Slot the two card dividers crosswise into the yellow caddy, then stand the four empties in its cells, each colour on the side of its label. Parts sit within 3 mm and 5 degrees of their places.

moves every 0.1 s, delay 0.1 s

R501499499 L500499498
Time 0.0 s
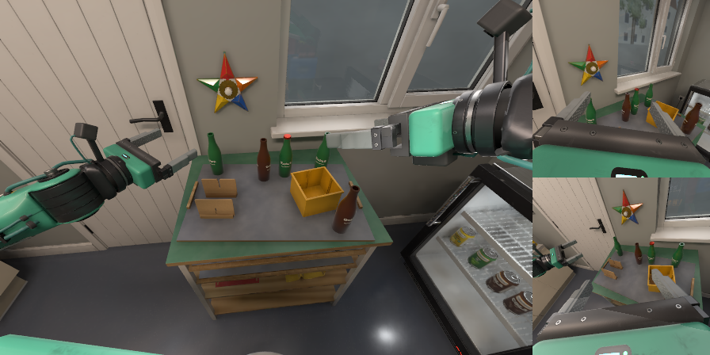C543 R536541326448549570583509555110e636571296 L446567359552507585584514448110e341571260

R505501503500498500500
R513503509500494500500
R523506516500490500500
R531509522500487501500
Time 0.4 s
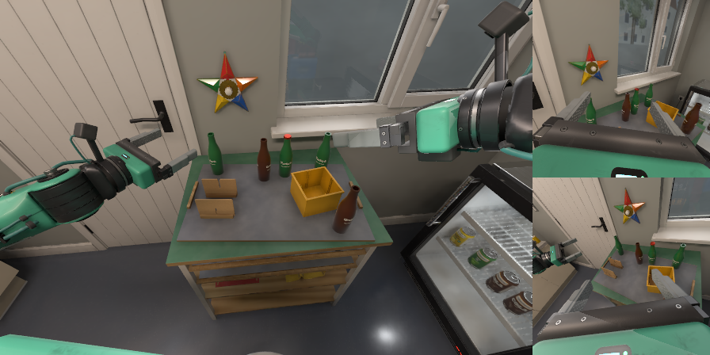C543 R541542331443550565578509562110e641577289 L446567359552507585584514448110e341571260

R535510526500485501500
R536510527500485500500
R535510528501485500500
R534510527501484500500
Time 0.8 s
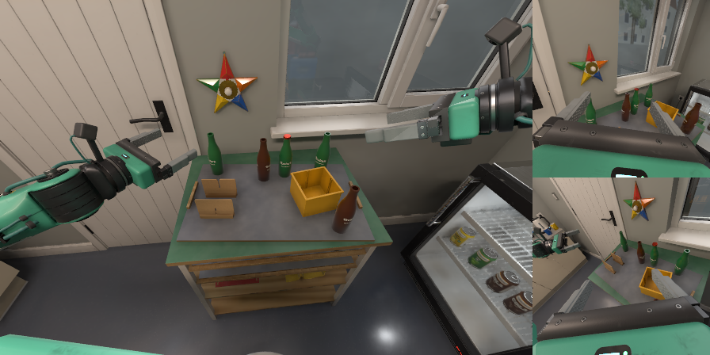C543 R555546342431549552564510576110e646585278 L446567359552507585584514448110e341571260

R536511527500484500500
R536510527500485500500
R535510527501485500500
R534510526501485500500
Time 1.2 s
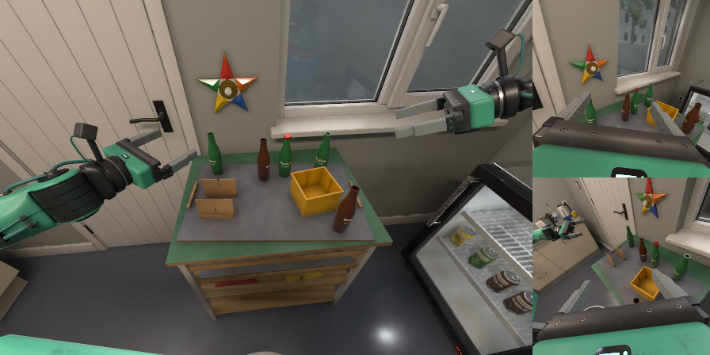C543 R571551354420549534544510589110e645590276 L446567359552507585584514448110e341571260

R532509524500486499500
R529508521500487499500
R522506516501490499500
R514504510501494499500
